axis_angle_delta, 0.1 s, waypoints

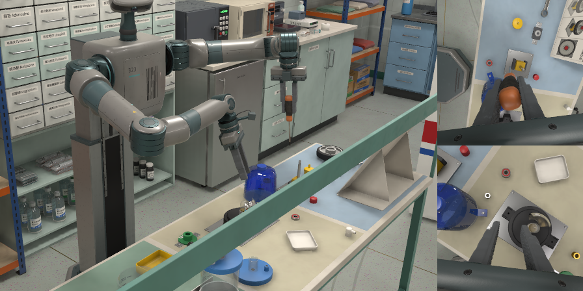R 581 47 169, 31 15 -94, 43 -90 0, 40. L 548 368 318, 10 2 -100, 93 35 10, 29. Base. Camera 1623 -1442 1020, -57 73 -38, 78 63 3

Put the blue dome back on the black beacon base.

right position: -2.1 5.2 1.4; rotation: 0.00 0.01 1.00 9.6
left position: 0.1 0.0 0.0; rotation: 0.72 -0.13 -0.68 0.2; gripper: 1.9
base: 0.0 0.1 0.0
